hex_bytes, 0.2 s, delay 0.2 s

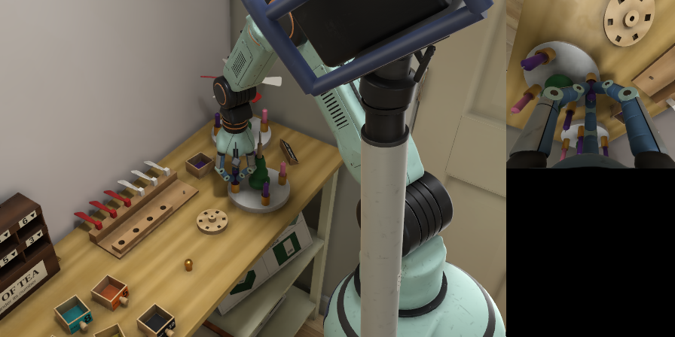R -32 964 1088, 0 100 0, -89 0 47, 6, tips 0 -10 145, 10 6 145, -10 6 146. Base. Camera 1815, 1 65 76, 100 -1 0

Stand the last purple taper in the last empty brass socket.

8018007C9800800800F7C80072287990688E8B26EC89D8C0800800800
